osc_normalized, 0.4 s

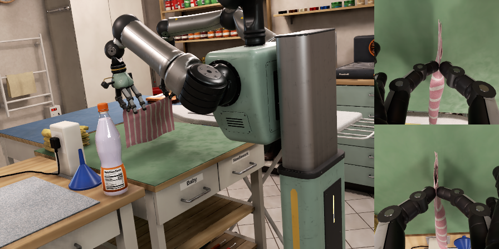R 650 -194 1054, 1 9 -100, -100 1 -1, 0, tips 0 -10 144, 23 78 145, 0 7 144, -23 78 145. L 648 50 1053, -1 -8 -100, 100 -1 -1, 0, tips 0 13 146, 23 -78 145, 0 -4 148, -23 -78 145. Base. Camera -626 1034 1347, 67 -70 -24, -73 -67 -10

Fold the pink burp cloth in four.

[-0.095, -0.007, -0.149, -0.009, 0.008, 0.014, 1.00, 0.000, 0.000, 0.000, 0.000, 0.000, 0.000, 0.000, 0.000, 0.000, 0.000, 0.000, 0.000, -0.085, -0.001, -0.156, -0.005, -0.009, 0.014, 1.00, 0.000, 0.000, 0.000, 0.000, 0.000, 0.000, 0.000, 0.000, 0.000, 0.000, 0.000, 0.000, 0.000, 0.000, 0.000]
